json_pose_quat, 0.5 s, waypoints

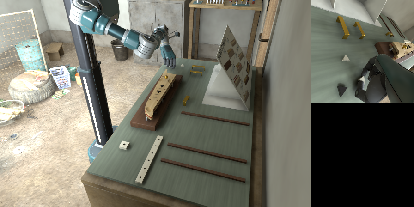R 414 123 8, -1 0 -100, 67 -74 0, 5, tips 18 32 106, 18 60 108, 6 44 69, -9 41 62, -21 39 56. Base. Camera 810 -1137 700, -31 75 -59, 94 35 -4
{"arm": {"position": [0.414, 0.123, 0.008], "rotation": [0.002, -0.934, -0.358, 0.002], "gripper": 0.005, "thumb": [0.018, 0.032, 0.106], "index": [0.018, 0.060, 0.108], "middle": [0.006, 0.044, 0.069], "ring": [-0.009, 0.041, 0.062], "little": [-0.021, 0.039, 0.056]}, "base": [0.000, 0.000, 0.000]}

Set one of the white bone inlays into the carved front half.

{"arm": {"position": [0.416, 0.109, 0.032], "rotation": [0.001, -0.922, -0.387, 0.003], "gripper": 0.003, "index": [0.019, 0.058, 0.107], "middle": [0.007, 0.044, 0.068], "ring": [-0.010, 0.041, 0.062], "little": [-0.021, 0.040, 0.055]}}
